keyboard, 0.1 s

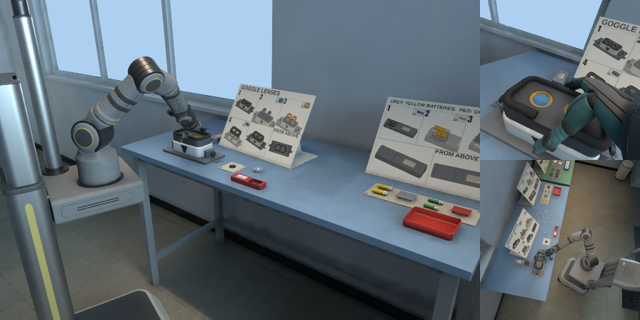R -220 506 1570, -33 85 41, 68 -8 73, 81, tips 13 -20 98, 18 100 98, 3 98 101. Base. Camera 586, -1 37 93, 100 2 0

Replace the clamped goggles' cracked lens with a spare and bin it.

> r1
